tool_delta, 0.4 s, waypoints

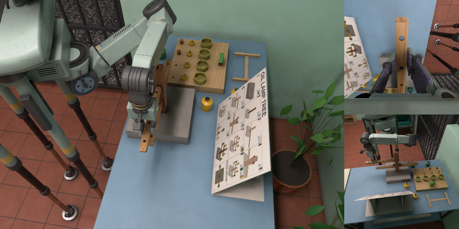R -111 793 504, 0 100 0, -99 0 15, 23. Base. Camera 1033, -3 82 58, 100 4 0

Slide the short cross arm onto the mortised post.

R398500500500500500492 B500500500
